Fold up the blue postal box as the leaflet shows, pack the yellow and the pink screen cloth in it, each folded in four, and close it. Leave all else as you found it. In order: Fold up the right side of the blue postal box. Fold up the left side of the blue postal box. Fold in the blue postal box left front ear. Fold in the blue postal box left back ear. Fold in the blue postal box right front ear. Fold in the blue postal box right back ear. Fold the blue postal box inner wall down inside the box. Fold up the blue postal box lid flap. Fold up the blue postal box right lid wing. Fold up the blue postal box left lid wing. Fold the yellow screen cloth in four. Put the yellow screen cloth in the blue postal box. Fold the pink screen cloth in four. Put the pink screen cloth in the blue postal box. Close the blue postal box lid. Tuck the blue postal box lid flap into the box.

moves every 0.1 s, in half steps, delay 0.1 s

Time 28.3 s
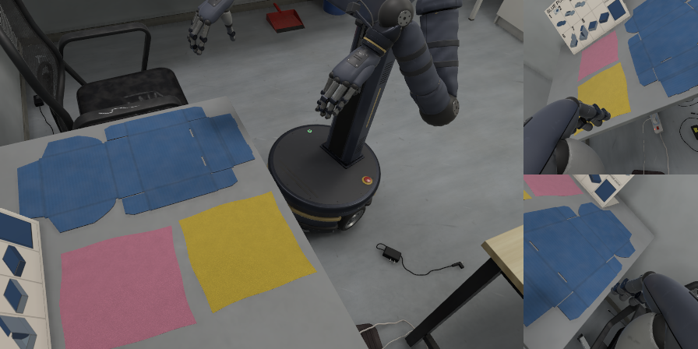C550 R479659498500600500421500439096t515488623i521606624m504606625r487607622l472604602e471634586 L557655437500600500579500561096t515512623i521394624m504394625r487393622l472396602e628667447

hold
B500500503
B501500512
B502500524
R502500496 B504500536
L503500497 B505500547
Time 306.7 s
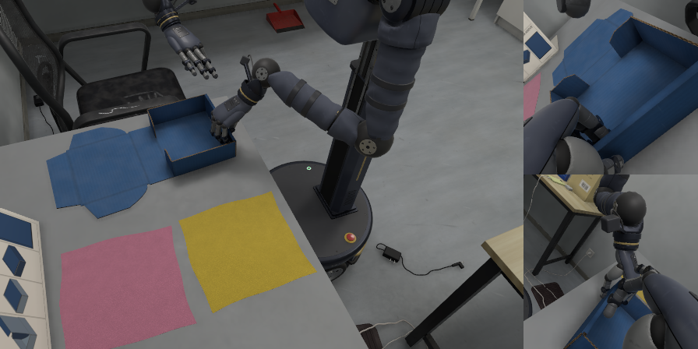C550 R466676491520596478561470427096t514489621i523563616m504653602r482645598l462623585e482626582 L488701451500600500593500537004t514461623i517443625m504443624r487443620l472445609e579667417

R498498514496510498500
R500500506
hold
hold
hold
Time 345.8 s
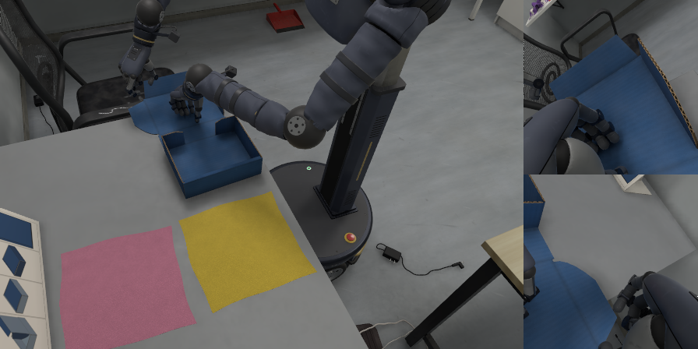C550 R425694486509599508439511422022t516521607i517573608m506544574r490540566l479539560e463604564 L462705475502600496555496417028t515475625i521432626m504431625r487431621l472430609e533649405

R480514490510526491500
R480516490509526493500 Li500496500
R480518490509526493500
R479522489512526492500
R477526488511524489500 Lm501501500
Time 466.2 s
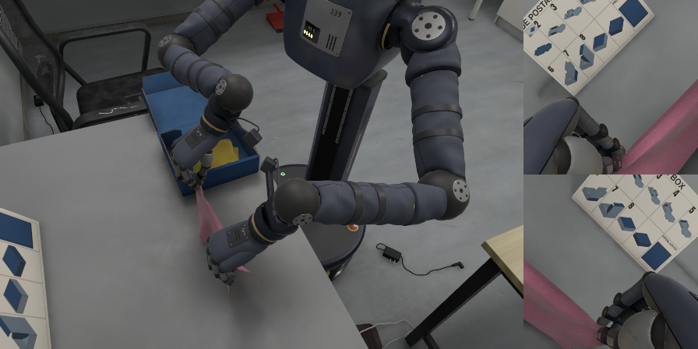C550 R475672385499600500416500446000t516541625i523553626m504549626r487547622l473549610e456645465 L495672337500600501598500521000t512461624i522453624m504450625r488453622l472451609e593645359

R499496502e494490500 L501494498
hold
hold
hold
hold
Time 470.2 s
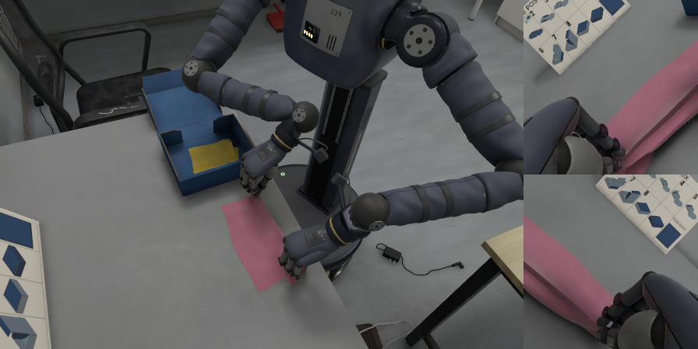C550 R512701400487599493417485447000t516540625i523553626m504549626r487547622l473549610e473662463 L532701352487599497597514521000t512461624i522453624m504450625r488453622l472451609e639642371

R524520514 L526518511
R521516511499500502500 L522516509499500502500
R516512509 L519512506
R509508506 L514510503
R503504503e499496497
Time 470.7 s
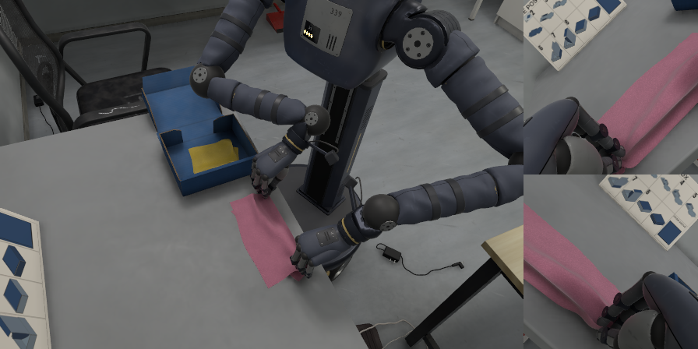C550 R517704403486599492417484447000t516540625i523553626m504549626r487547622l473549610e476665463 L537704355485599497597515521000t512461624i522453624m504450625r488453622l472451609e643638373

R501502503
L503502499500500500500
hold
hold
L501500498
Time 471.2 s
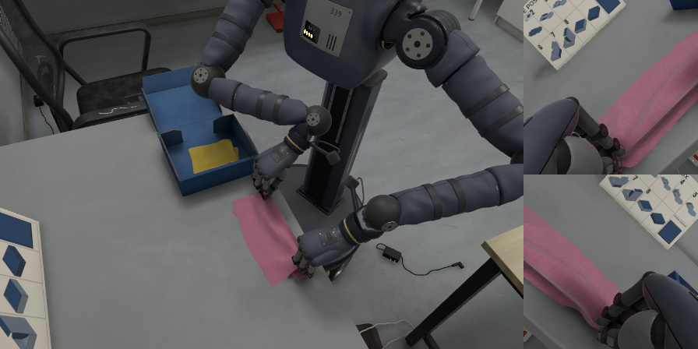C550 R517705403486599492417484447000t516540625i523553626m504549626r487547622l473549610e476664463 L537704355485599497596515521000t512461624i522453624m504450625r488453622l472451609e644638373

Lt505477491
R499500502t501516493i498493497m500498498r499505501l499504500e494492493 L503500499t505484494i498505498m500501499r499495501l499496501
R502498501t499499498i499507500m500511500r500511500l498513501e493482486 L504500502t504501498i500488502m500489500r499483502l498488501
R504498502t499484500i499519501m500524502r500521501l499519501e493478484 L504498502t503515500i501476502m500483500r500477500l500477500
R504498502t499479501i499519500m500518500r500521501l501519500e493480484 L504498502t503519501i500478501m500481500r500484499
R504496502i499512499m500512499r501512499l501511499e495482485 L505498504t501516501i499484499r501492498l501490499
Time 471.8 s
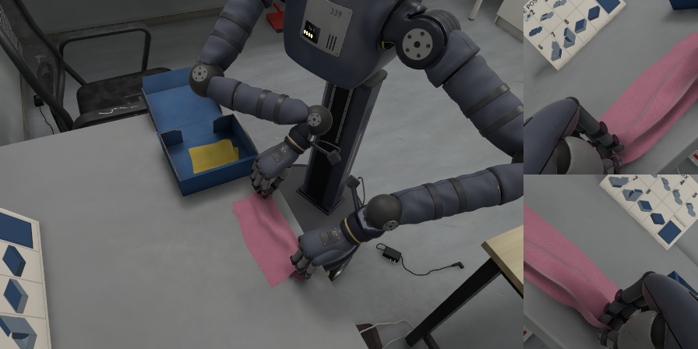C550 R518704403486599492417484447026t515528625i521569627m504568627r487567623l472568610e475660459 L538704355485599497596515521024t515472624i522434627m504434625r487432622l471430610e644637373

R504494502t500493500r500506499l501507499e496482488 L505496504t500507500i499494498r500495499l501495499
R506496502e498484488 L503496503t500502500
R506496500e498486488 L503498503
R506496500e498486488 L504498502
R504496500i500499500e497486490 L504496502
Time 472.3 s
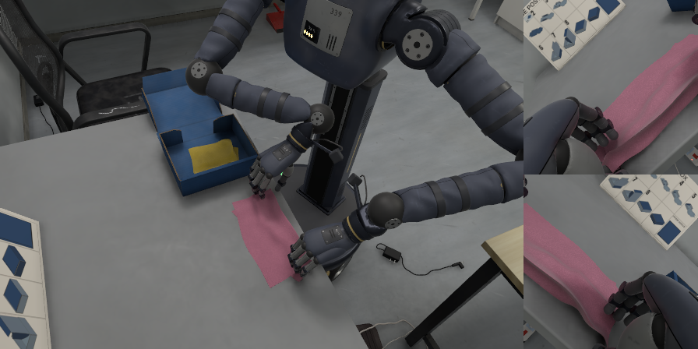C550 R519703404486599492417484447036t515521625i521573625m504572625r487573622l472575609e475656456 L539703356485599497596515521036t515479625i521428625m504428625r487427621l472426609e645635373

R502490501501496498500e495492496 L503490503501504498500
R500482500502494496500e491498505 L501482503501506498500
R498472499504488495500e487500512 L500472500502510494500
R498462499505482493500 L503464499501514492500
R494462498504478495500e470470501 L500464500500520494500
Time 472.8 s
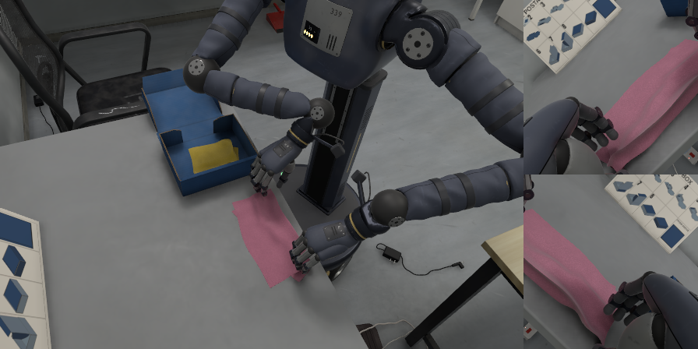C550 R520697403491599494421489439036t515521625i521572625m504572625r487573622l472575609e471654457 L540697356489599499598511514037t515479625i521428625m504428625r487427621l472426609e645631371

R493466495503476497500e467460497 L499468502500524494500
R493470495503472497500 L500472500500524496500
R491472494503472497500 L497472501499526497500
R490472494503472499500 L497474503499526497500
R490474494503472499500 L497476503500526496500
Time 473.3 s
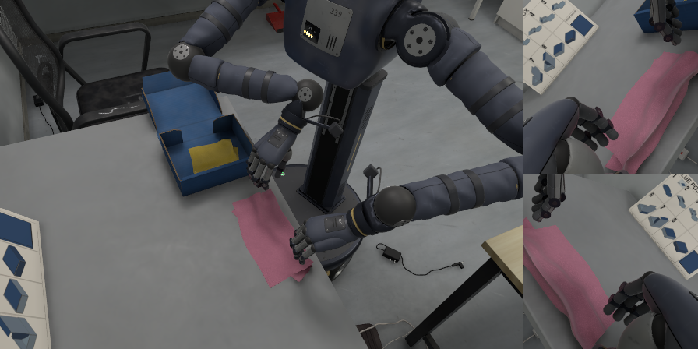C550 R518689402494600495437492423036t515521625i521572625m504572625r487573622l472575609e462644458 L540690356492600500599508493037t515479625i521428625m504428625r487427621l472426609e643630369

R486478492505472498500 L497478503500524496500
R484480491505472498500 L495480502500524496500
R482482491503472497500 L494484504500526496500
R482484491503472497500 L491486505499526497500
R480486490503472499500 L491488505499524497500
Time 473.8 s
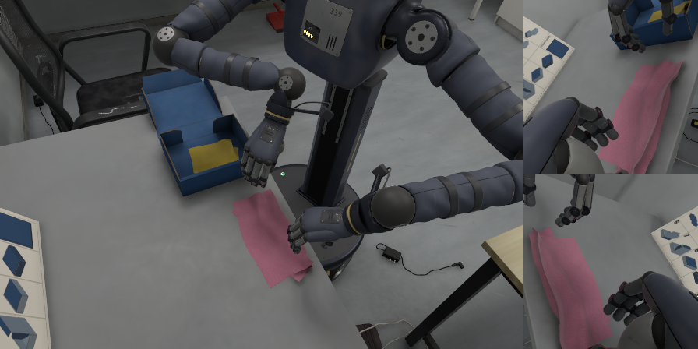C550 R514684400497600498460496408036t515521625i521572625m504572625r487573622l472575609e453637464 L539684357496600501595504469037t515479625i521428625m504428625r487427621l472426609e638634367

R479490489503474499500 L491490505500524496500
R479492489503476497500 L491494505500524496500
R480494490502478496500 L491496505500520496500
R483496493501482498500 L492498503501514498500
R487498495501488498500 L494498504500510500500
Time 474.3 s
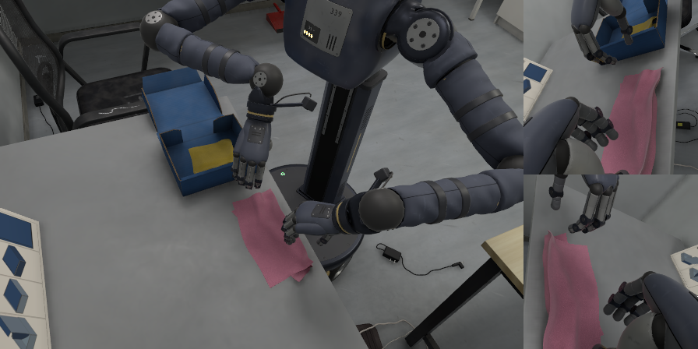C550 R508681397499600500484499401036t515521625i521572625m504572625r487573622l472575609e447633470 L536682358499600501586501448037t515479625i521428625m504428625r487427621l472426609e631638365

R494500498501494498500 L499500502500506500500
L500500500
hold
hold
R497500501502504501500 L501500498499496497500
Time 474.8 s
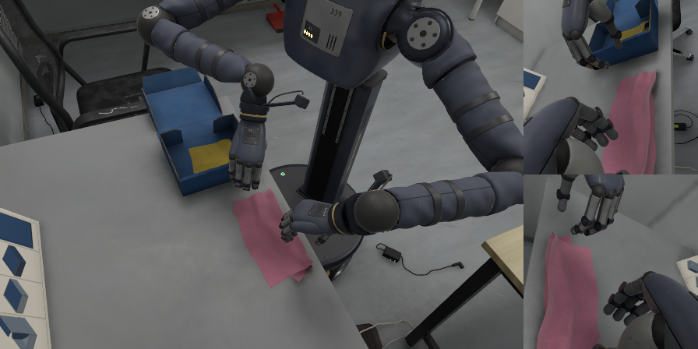C550 R507681397500600500487500401036t515521625i521572625m504572625r487573622l472575609e446633471 L536682359500600501584501446037t515479625i521428625m504428625r487427621l472426609e630639365

R497500501502508501500 L501500492499492497500
R496502500502514501500 L504500484498488499500
R496504500504518500500 L506502481496484498500
R494504500504522500500 L506506479497480497500
R491506501504524500500 L507508477497478497500
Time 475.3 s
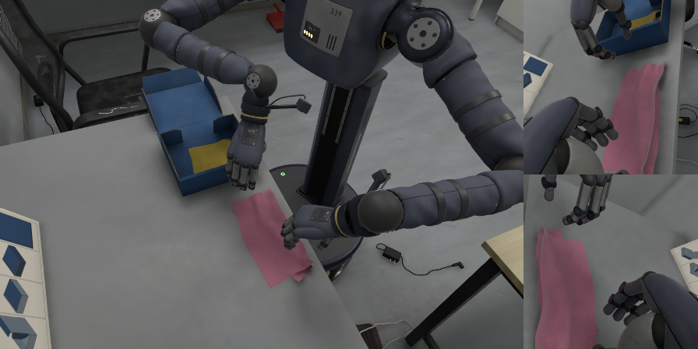C550 R506682397500600504471503404036t515521625i521572625m504572625r487573622l472575609e448634469 L537683354502600499591497460037t515479625i521428625m504428625r487427621l472426609e632637365

R493508501504526500500 L505510476497478497500
R493510501504526502500 L505512478497476497500
R493514501506526502500 L506516481495476496500
R494516504506526500500 L505516483495478496500
R496516505504526500500 L504516484497476497500
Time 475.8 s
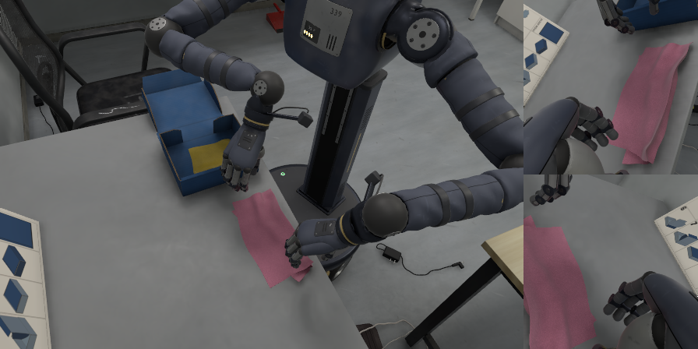C550 R504686398501600508448508415036t515521625i521572625m504572625r487573622l472575609e452637466 L539687348506600497598493481037t515479625i521428625m504428625r487427621l472426609e634636366

R494516504504526500500 L503518488497476497500
R495518502506526500500 L503518493495478496500e506494500
R497520503506526500500e517510485 L503518493496478498500
R498522506504526500500 L503522493496476498500
R498528506504526500500 L502526494497476497500
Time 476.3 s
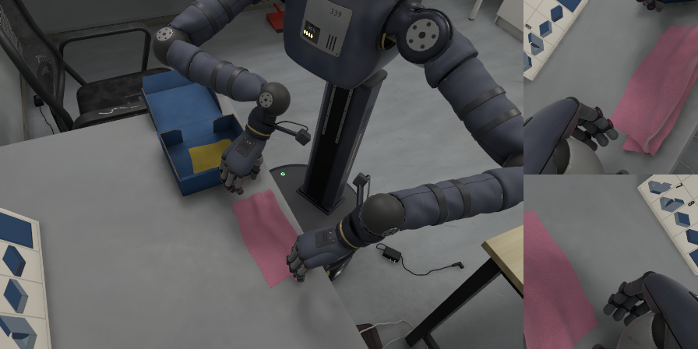C550 R503691399504599512430511430036t515521625i521572625m504572625r487573622l472575609e456641463 L540692345510599496600490502037t515479625i521428625m504428625r487427621l472426609e635636366

R496534505504526500500 L500530496499476497500
R496540505503524499500 L500534496499478497500
R498542504503522499500 L501536498499482497500
R498540504503518499500 L500532500498486499500
R499532502 L502528501498492499500
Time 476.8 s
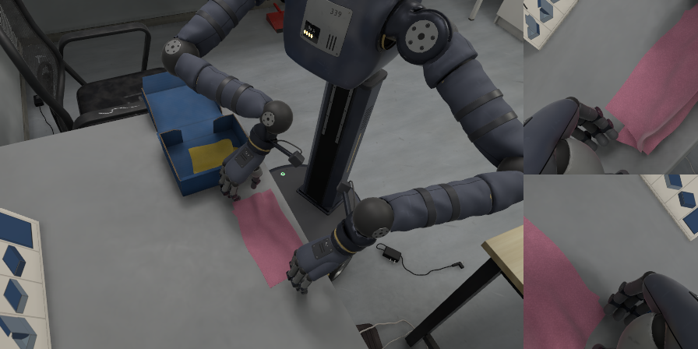C550 R502702400508599514416514448036t515521625i521572625m504572625r487573622l472575609e461649463 L540702345513599497597488521037t515479625i521428625m504428625r487427621l472426609e634640367

R500524500 L500522500
R500512500500500500500 L499512502
hold
R500500500
hold
L500500500
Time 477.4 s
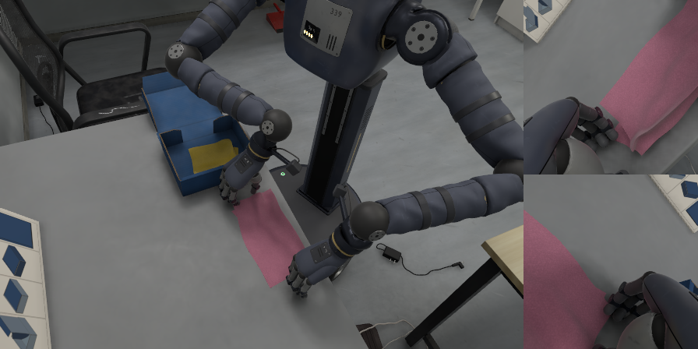C550 R502705400508599514416514448036t515521625i521572625m504572625r487573622l472575609e462650463 L540704345513599496597488521037t515479625i521428625m504428625r487427621l472426609e634641368

R499502502
R499504502 L500502500
R501506503
R501506503 L500502500
Ri500501500 L500502500
L500502500
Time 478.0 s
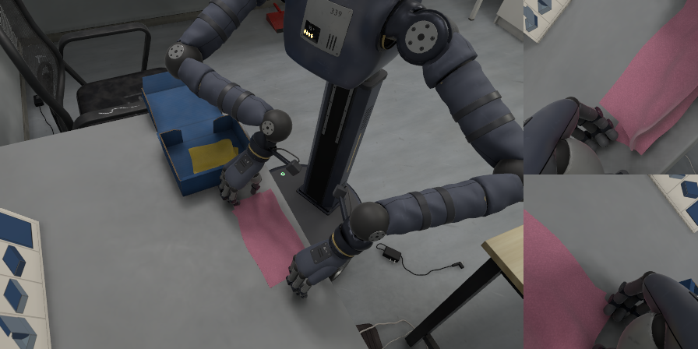C550 R502705400508599514416514447036t515521625i521571625m504572625r487573622l472575609e462651463 L540705345513599496597488521037t515479625i521428625m504428625r487427621l472426609e634641368

hold
L500502500
Ri501502501
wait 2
R500506500 L501502498i500500501
L502502496
L503502493
Ri500503501 L506504490i500499500
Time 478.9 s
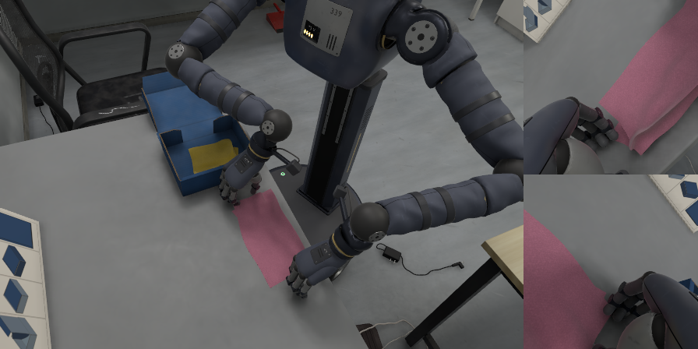C550 R502705400508599513416514448036t515521625i521571625m504572625r487573622l472575609e462651463 L540705344513599496597489521036t515479625i521428626m504428625r487427621l472426609e634641368

L507504488
L508502486
L507502483
L507504483
L508504486i500499500
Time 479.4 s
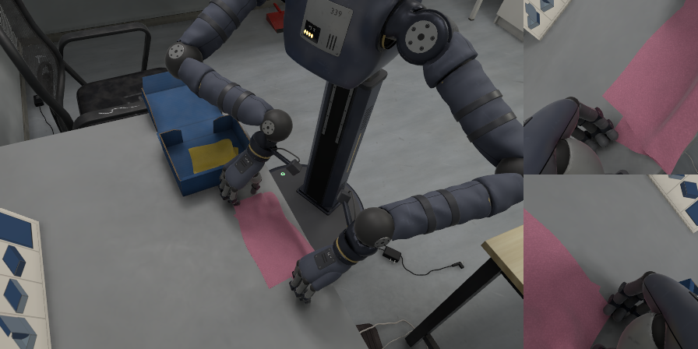C550 R502705400508599513416514447036t515521625i521571626m504572625r487573622l472575609e462651463 L542705341512599496597489521036t515479625i521428625m504428625r487427621l472426609e635640368

L508504486
Ri501504500 L508504486i499498500
L508504486
L505504487
L504504491
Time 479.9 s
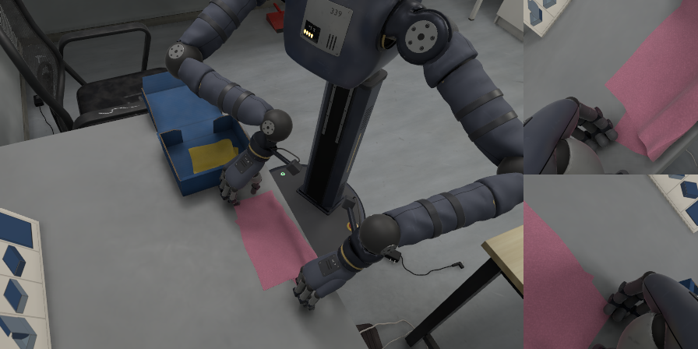C550 R502705400508599513416514447036t515521625i521572625m504572625r487573622l472575609e462651463 L544705337512599496597489521037t515479625i520428625m504428625r487427621l472426609e635639368

L502504494
Li500499501
Li501499501
Ri500504501
hold
